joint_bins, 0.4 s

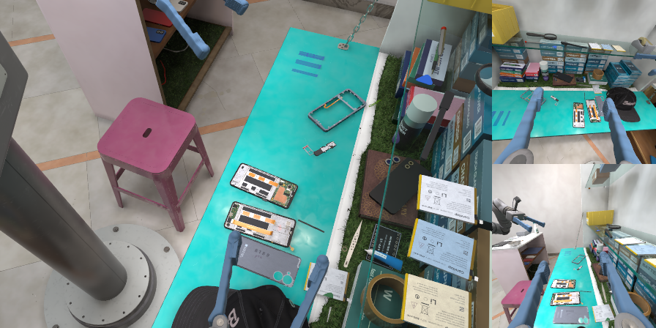R joints 97 81 -114 102 -6 52 -128, 539 -288 339, 41 90 -10, 91 -41 9, 106. L joints 49 58 -35 143 78 -82 -119, 496 141 377, 71 -49 -50, -58 -82 -2, 124. Camera 481 -459 848, 5 53 -84, 100 -10 0

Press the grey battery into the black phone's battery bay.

132 126 120 156 140 36 189 164 128 128 128 128 128 128 128 255
